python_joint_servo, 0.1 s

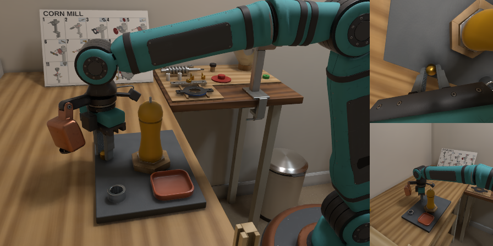R joints 0 13 91 0 76 -43, 788 -1 35, 0 0 -100, -68 73 0, 24. Camera 697 670 454, -13 -88 -45, -99 13 4
arm.servo_j([0.002, 0.229, 1.581, -0.001, 1.322, -0.747])
arm.gripper.move(0.024)

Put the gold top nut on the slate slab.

arm.gripper.move(0.014)
